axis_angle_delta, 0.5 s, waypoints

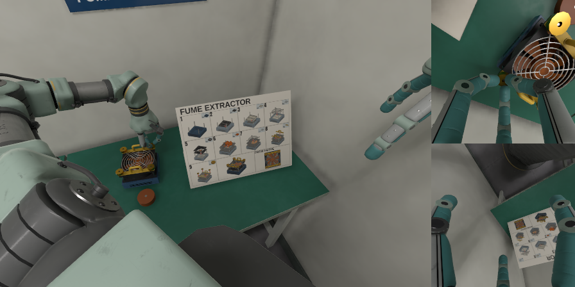R 448 -56 433, 0 0 -100, 0 100 0, 142, tips 0 -82 147, 71 41 147, -71 41 147. L 343 564 108, 0 0 -100, -88 -48 0, 11, tips 0 12 145, 10 -9 146, -14 -5 145. Base. Head 38 46. Camera 88 52 645, 54 43 -72, 62 -79 0

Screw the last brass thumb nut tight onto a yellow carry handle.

right position: 0.0 0.0 0.0; rotation: 0.35 0.92 0.20 0.1
left position: 0.0 -0.1 0.1; rotation: -0.01 0.00 1.00 33.7; gripper: 3.1; thumb: 0.0 1.3 0.2; index: 1.1 -0.3 0.1; middle: -0.8 -0.8 0.1
base: 0.0 0.0 0.0
